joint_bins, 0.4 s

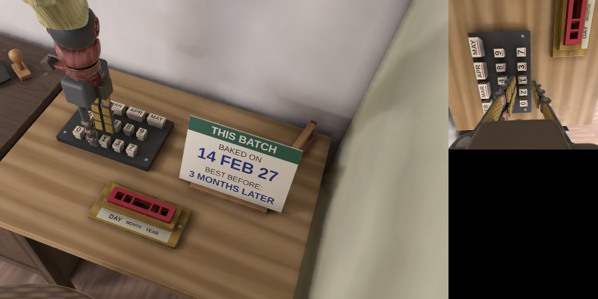R joints 3 25 28 97 0 30 109, 569 -30 62, -1 0 -100, -93 37 1, 36. Torso joints 247. Camera -30 -222 785, 60 -10 -79, -5 -100 8

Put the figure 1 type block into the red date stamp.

128 127 128 129 128 128 128 69 128
